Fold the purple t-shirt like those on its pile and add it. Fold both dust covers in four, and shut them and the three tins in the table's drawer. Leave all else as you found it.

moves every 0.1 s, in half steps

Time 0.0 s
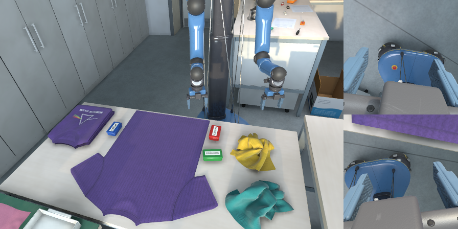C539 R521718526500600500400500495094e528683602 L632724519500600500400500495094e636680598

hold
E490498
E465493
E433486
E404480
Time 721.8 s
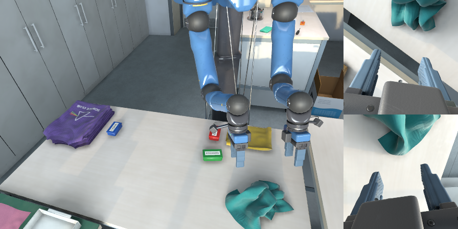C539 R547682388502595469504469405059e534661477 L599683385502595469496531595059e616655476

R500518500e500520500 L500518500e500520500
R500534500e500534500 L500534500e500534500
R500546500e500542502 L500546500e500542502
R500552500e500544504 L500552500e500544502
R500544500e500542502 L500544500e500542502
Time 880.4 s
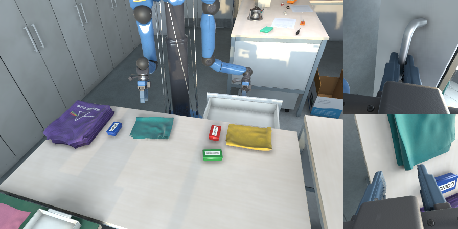C539 R439706534493591460483459410050e447691628 L610755582473557423482418446010e552691631

L507500513
hold
hold
hold
L505500509
L507500513
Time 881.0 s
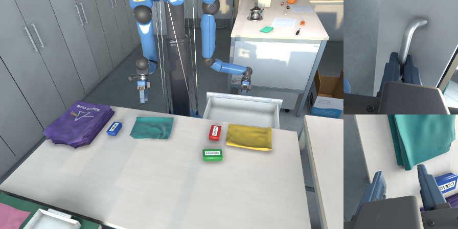C539 R439706534493591460483459410050e447691628 L611755584473557423482418446010e553691631

L509500515
L509500515
L509500517
L509500517
L509500515
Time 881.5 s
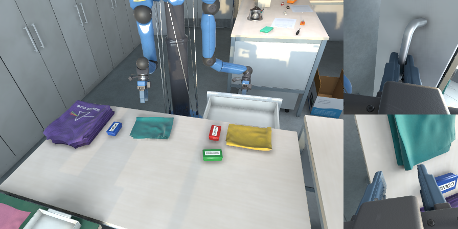C539 R439706534493591460483459410050e447691628 L611755586473557422482418446010e553691631

L500500502500500500500
L502500500
hold
hold
hold
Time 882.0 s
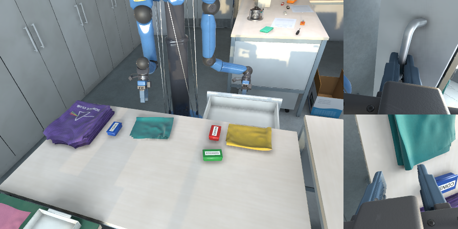C539 R439706534493591460483459410050e447691628 L611755586473557422482418446010e553691631

hold
L500500500
hold
hold
hold
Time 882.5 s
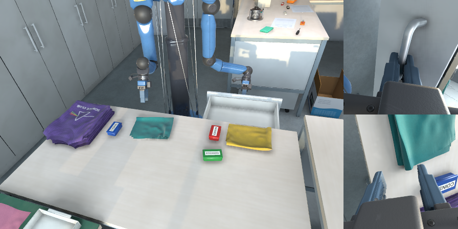C539 R440706534493591460483459410050e447691628 L611755586473557422482418446010e553691631

hold
L500500500500500500518
hold
hold
hold
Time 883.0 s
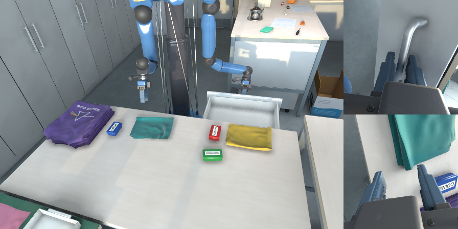C539 R439706534493591460483459410050e447691628 L611755586473557422482418446027e553691631

hold
hold
R498500500500502500500 L502500500
R496500498500504498500 L504500500500500498500
R492500495500506498500
R492500495500508498500
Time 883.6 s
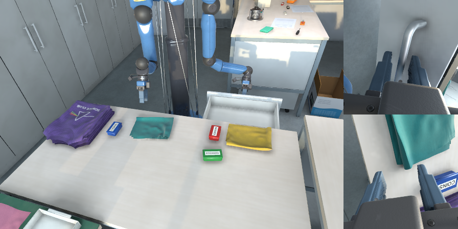C539 R438706533492591460480459411050e447691627 L612755586473557422482418446028e554691631

R492500495498508496503 L500500500500498498500
R490500495498510496500
R490500495500510496500 L502498504
R490498495500510496500 L503494510
R490498495498510496500 L504488518
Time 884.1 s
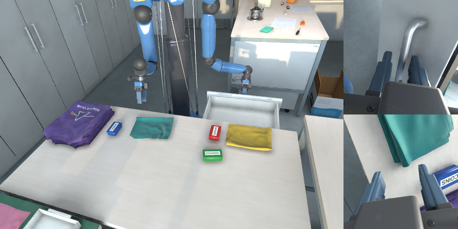C539 R436706532492591460470460414053e447691625 L612754588475558422481418445028e553691631

R491500493498512496500 L508482527
R489500493500512496500 L509478529500502498500
R487500493500512496500 L510476521503504494500
R489500493498514496503 L511476509503506488500
R489500493498514496500 L510476503506510480500
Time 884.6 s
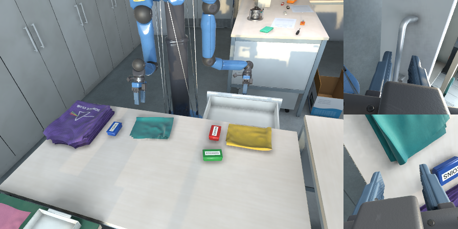C539 R433706530491591460458460419056e447691623 L615748593476561424474421445028e553691631

R487498491499514494500 L510476501508512477503
R487498491499514494500 L510474499508512477500
R487500493500514496500 L512472499506512474500
R485500493500514496500 L512470499506514474500
R485500491499514494503 L510468497508514475500
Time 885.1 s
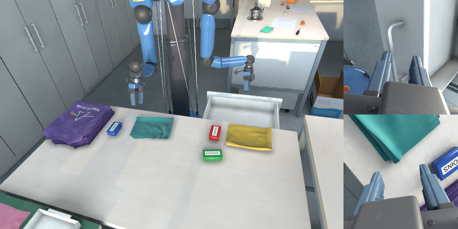C539 R429706527490592461445462425056e447691619 L618740593483571432449435444031e549691631

R487500491499516494500 L510468497508514473500
R485500491499516494504 L512466497508514473500
R485500491499516494500 L512466495508514473500
R485500491499516494505 L510468495508514473503
R485498491501518494500 L509468495506514472500
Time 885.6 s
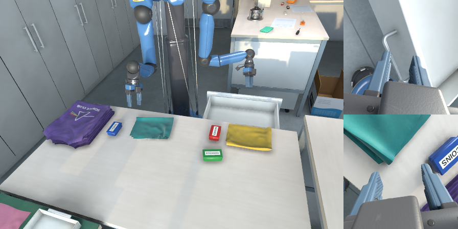C539 R425706524490592461432466436061e446691616 L621731592495580440427456448031e545691632

R485498491501518494500 L509468495506514472504
R483500492499516494500 L507472495508514473500
R483500490499516494503 L505476494508514477500
R485498491499518494500 L503478494506518480500
R485500491499518494500 L501476492506524480500
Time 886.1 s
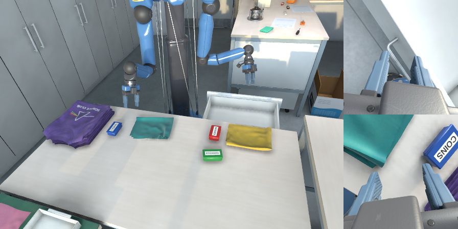C539 R420706522489592462421469447064e445690612 L623724590505584445413476457035e542690633

R485500491499516494500 L501474488506526482503
R485498489499516494500 L499474488506526482500
R483500490499518494500 L499476486506526482500
R483500490499518494504 L497476484506526482500
R485500491499516494500 L497476484504526482500
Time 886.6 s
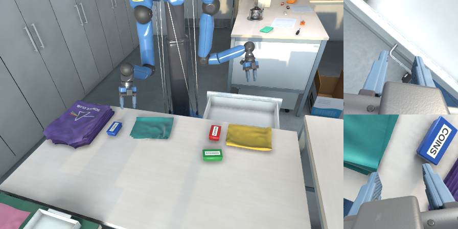C539 R416706519489592463411474462064e443690608 L622717586506586449402495480038e544690633

R485500491501516494505 L495476484504528482500
R485500491501518494500 L496476482506528482503
R485498491499518494504 L496478480506526482500
R483498490499516494500 L494478477506524482500
R483500490499516494500 L494478477506524482500
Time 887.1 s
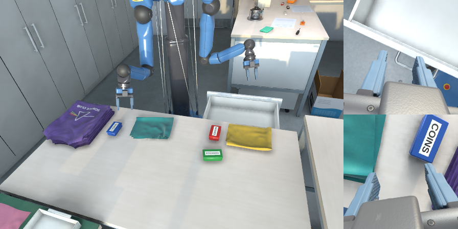C539 R411706516489593465404480478070e441689604 L621711580509587452401514508041e546691634

R485500491499518494500 L494478477506526482500
R485500491499516494500 L492480475506526482503
R485500491499516494500 L492482475505524484500
R487498493499516494503 L492482475503524484500
R487498493501516494500 L492482475503524484500
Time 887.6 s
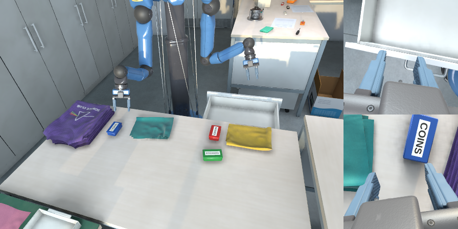C539 R407706514489593465401485493070e439688601 L619706574511588454409527530044e549691634

R485500491500514496504 L490482473505522484500
R485500491498514496500 L490484473505522484500
R487500493499514494500 L490486473503522484503
R489498493499514494500 L490486473503522486500
R489498493498514496500 L488486475505522486500
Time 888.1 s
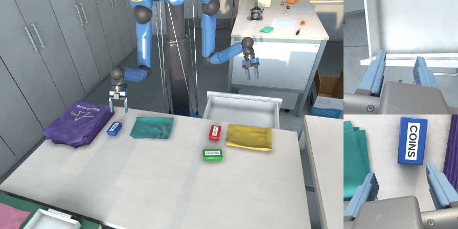C539 R404706512489593466401491507074e437687598 L616701567515588455422538550044e552691633

R489500493500514496500 L488488475505520486500
R489500493500512496503 L490488475503518486500
R489500493498512496500 L490490475503518488500
R489500493498512496504 L490490475503518488500
R491500493498512496500 L488490475503518488500
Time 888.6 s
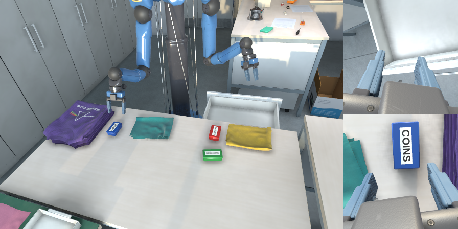C539 R400706509488594467402495520078e436686595 L613698559518588456440545566047e554691631

R490498495498510496500 L490492477503516488503
R490498495500510496500 L490494479503516490500
R492500495500510496500 L490494479503514490500
R492500495500508496500 L490494479503512490500
R492500495498508496500 L492494481503512492500
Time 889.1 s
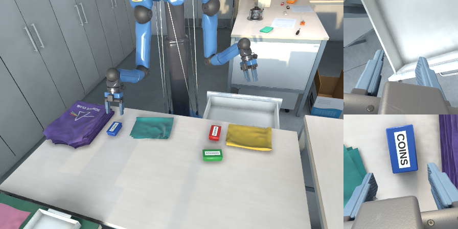C539 R398706508489594468404499529078e434685593 L610696553521587456454548575050e556691629

R492500495498508498500 L491494483503512492500
L493496487501510494500
R498498500500502500500 L496498496500504498500
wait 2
R500500500
hold
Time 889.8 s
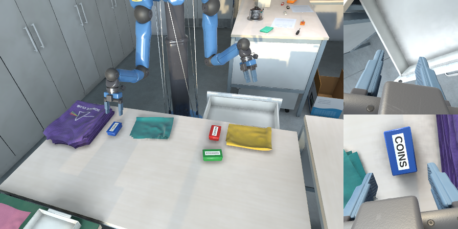C539 R397706507489594468405500532078e434685592 L609696551521587456460549577050e557691628

hold
R500506498
R498514496
R496520496
R497522494498500500500
